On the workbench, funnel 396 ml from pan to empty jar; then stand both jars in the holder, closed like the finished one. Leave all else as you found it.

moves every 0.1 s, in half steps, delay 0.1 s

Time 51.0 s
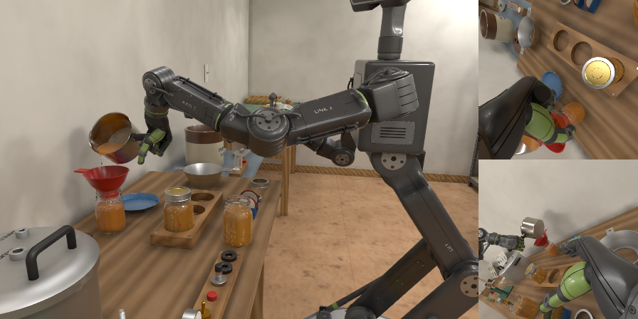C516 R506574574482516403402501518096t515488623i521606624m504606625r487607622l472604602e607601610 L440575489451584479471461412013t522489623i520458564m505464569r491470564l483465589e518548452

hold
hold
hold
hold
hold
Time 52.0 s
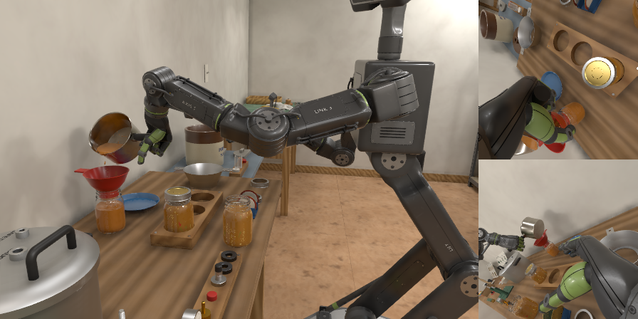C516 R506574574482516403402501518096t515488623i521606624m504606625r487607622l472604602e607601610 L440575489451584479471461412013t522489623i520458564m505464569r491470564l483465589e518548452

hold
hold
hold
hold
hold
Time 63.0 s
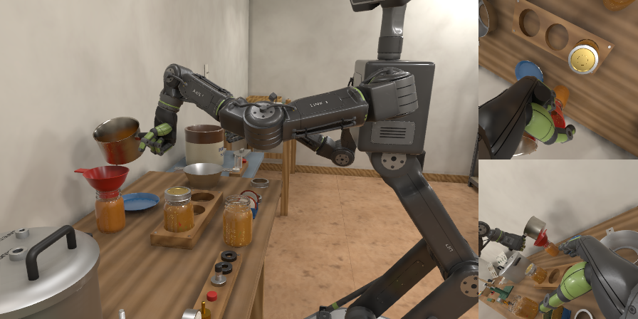C516 R506574574483516403402501518096t515488623i521606624m504606625r487607622l472604602e607601610 L440571489439556445482422441012t522489623i521458564m505464569r491470564l483466588e516545457

L509486516477498513500
L509488514481500511500
L506490510482500509500
L506492510486500509500
L506492508490500508500
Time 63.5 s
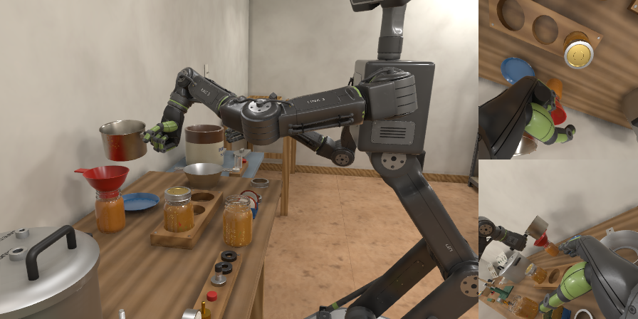C516 R506574574482516403402501518096t515488623i521606624m504606625r487607622l472604602e607601610 L441568493434537434489409460013t522489623i521458564m505464569r491470564l483466588e516544463

L504494504492500506500
hold
hold
L504496500t499499500i499499500
hold
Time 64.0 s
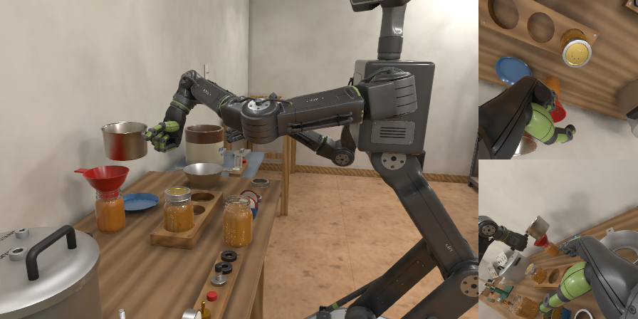C516 R506574574482516403402501518096t515488623i521606624m504606625r487607622l472604602e607601610 L442568494434531432491406466013t522489623i521458564m505464569r491470564l483466588e515544465

hold
Li499499499
Lt501500500i500500498
Li500500497
L502496498
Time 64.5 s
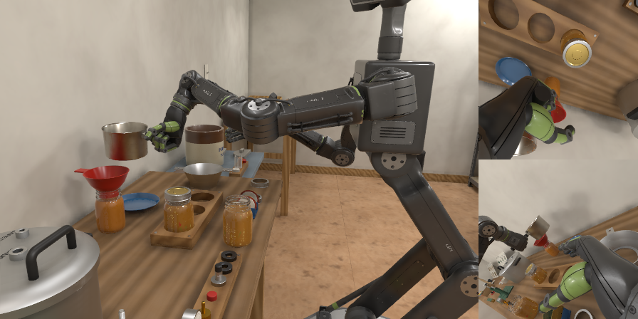C516 R506574574482516403402501518096t515488623i521606624m504606625r487607622l472604602e607601610 L442568494434531432491406466013t521489623i520458564m505464569r491470564l483466588e515544465

hold
L502496498t500499500i501500499
hold
hold
Li501500498
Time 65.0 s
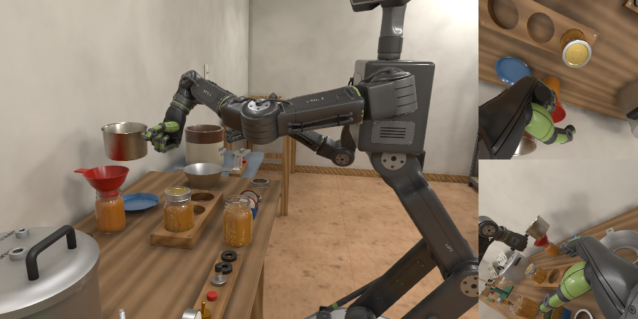C516 R506574574482516403402501518096t515488623i521606624m504606625r487607622l472604602e607601610 L442568493434531432491406466013t521489623i521458564m505464569r491470564l483466588e515544465

L504486500500500504500
L504468502496500506500i500499498
L506448496494500506500
L507434482494498506500
L508422462498496504500i499500500
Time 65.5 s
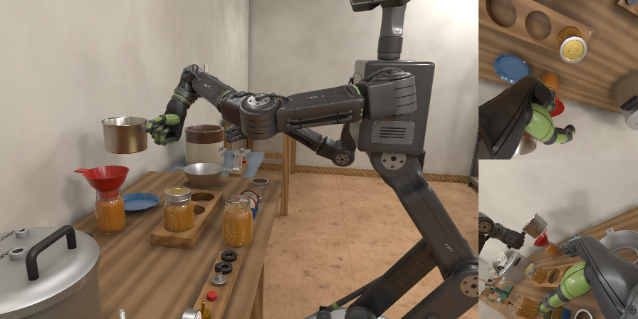C516 R506574574482516403402501518096t515488623i521606624m504606625r487607622l472604602e607601610 L442562493433527431493405470013t521489623i521458564m505464569r491470564l483466588e515541466

L509416443502496504500i498500500
L512428425502494502500i498499500
L514450411502492502500
L513480403502492502500i500499498
L513510401504492502500i501499497e518506427
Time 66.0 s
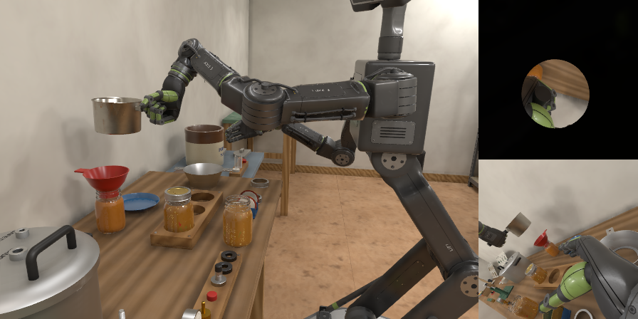C516 R506574574483516403402501518096t515488623i521606624m504606625r487607622l472604602e607601610 L445544474437525427495404472013t521489623i519458565m505464569r491470564l483466588e515533455

L513536405502490500500
L514552413502492500500
L512564425502494502500
L513574431502494502500
L511578437502494502500
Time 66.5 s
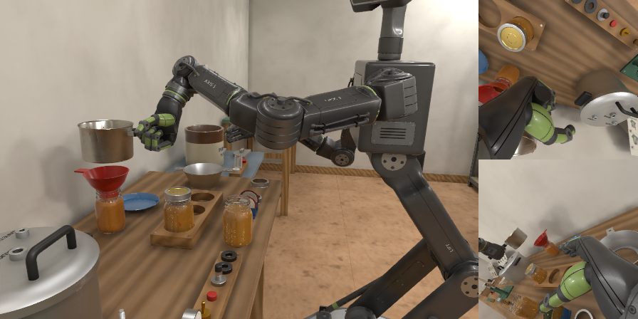C516 R506574574483516403402501518096t515488623i521606624m504606625r487607622l472604602e607602610 L447558450442526422495404472013t521489623i520458564m505464569r491470564l483466588e522539436

L511582441502494502500
L509586449
L510590455504496504500
L508592462
L508592466502498502500
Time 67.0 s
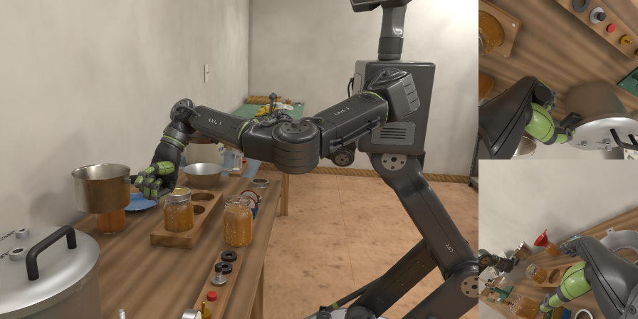C516 R506574574482516403402501518096t515488623i521606624m504606625r487607622l472604602e606601610 L449582435446526420496404472013t521489623i520458564m505464569r491470564l483466588e530549426

L508586470502498502500
L507574472
L505554482
L506532492
L504518500502500504500
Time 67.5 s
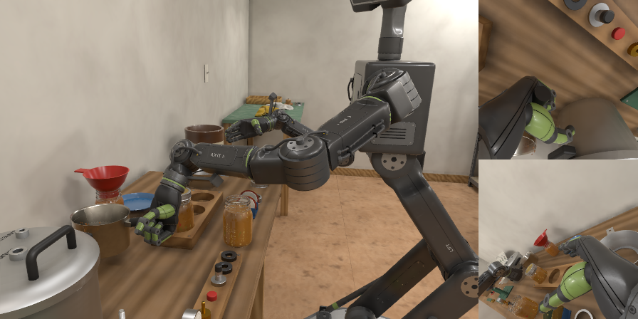C516 R506574574482516403402501518096t515488623i521606624m504606625r487607622l472604602e606601610 L450603427448526419496404472014t521489623i520458564m505464569r491470563l483466588e535557424

L502518500
L502518500
L504518500
L504520500i500500499
L502520500i501501499
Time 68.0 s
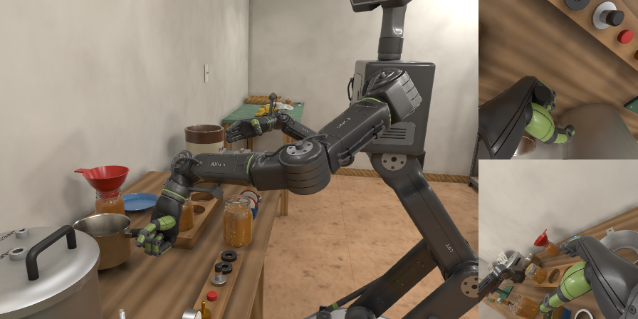C516 R506574574482516403402501518096t515488623i521606624m504606625r487607622l472604602e606601610 L450610427448526419496404472013t521489623i520458564m505464569r491470563l483466588e535560425

L502516500
L502512500i501500498
L504508500
Li499499498
hold
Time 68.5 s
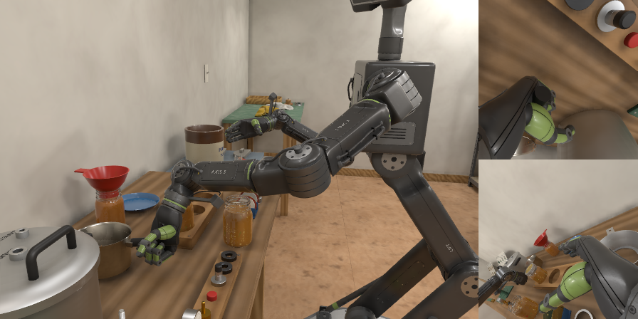C516 R506574574482516403402501518096t515488623i521606624m504606625r487607622l472604602e606601610 L450615426448526419496404472013t521489623i521458564m505464569r491470563l483466588e535562427

hold
Li500499500
hold
L502494504
Li499499499
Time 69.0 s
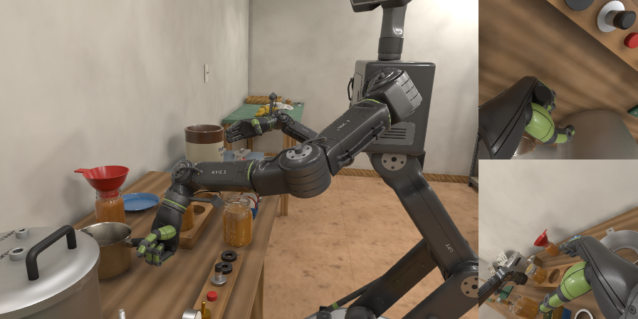C516 R506574574483516403402501518096t515488623i521606624m504606625r487607622l472604602e606601610 L450615426448526419496404472013t521489623i521458564m505464569r491470564l483466588e535562426

L500494504i499499498
hold
L502494502
L502496502500498500500i500500499l501502498
Li500500499r500499500l500501499
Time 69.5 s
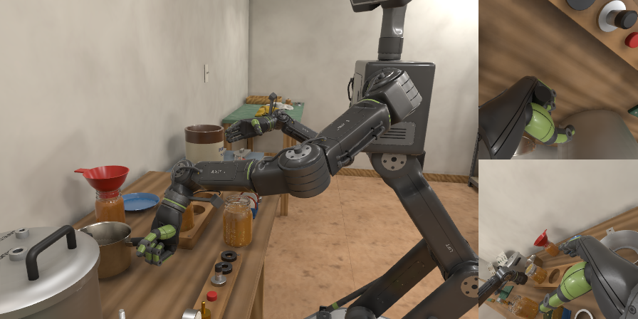C516 R506574574483516403402501518096t515488623i521606624m504606625r487607622l472604602e606601610 L450615426448526419495404473013t521489623i520458564m505464569r491470563l483466588e535562427

Lt500501500i500499500m500499500r500499501l500499500
Lt500503500i500499501m500498501r500498502l499498501
hold
hold
Lt499501501i500503518m500494523r499494523l496491508
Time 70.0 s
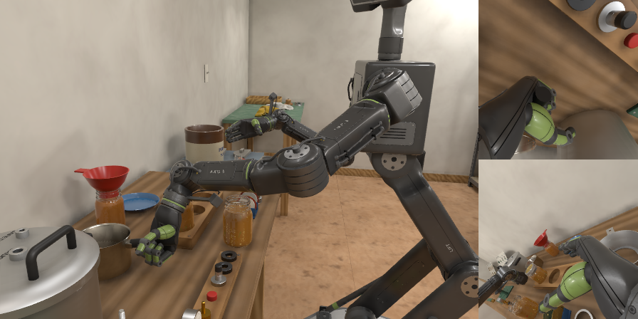C516 R506574574482516403402501518096t515488623i521606624m504606625r487607622l472604602e606601610 L450615426449526418495404473018t521492623i520457565m505462570r491469565l482462591e535562428

Lt499502501i501485550m499480541r497474545l493469518
L504496502t497502501i501472552m499466545r497455548l492458516
Lt496498501i501476530m499473526r498467528l497458504
L504498502t496494500i500482510m500482511r500485507l499485500
L504498504t498493500i500488504m500490505r500492503l500499500
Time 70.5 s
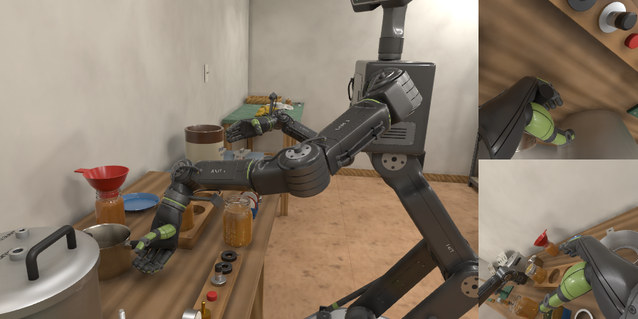C516 R506574574482516403402501518096t515488623i521606624m504606625r487607622l472604602e606601610 L450614427448526418496404472045t517493624i521435620m504431620r488430618l473413609e535562427

L504498504t499495500i500488504m500492504r500491503l499505501
Lm500494502
L504496502i500496501r500496501
L504496504
Lm500499501
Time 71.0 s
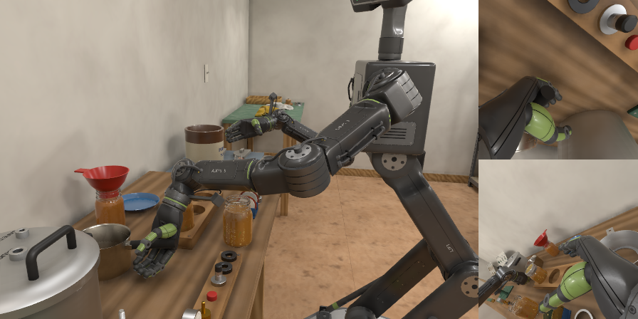C516 R506574574482516403402501518096t515488623i521606624m504606625r487607622l472604602e606601610 L451614427448526418496404472051t515487624i521421625m504421625r488420621l472418609e535562427

Li500499500r500499500
hold
hold
L513492517
L524486533
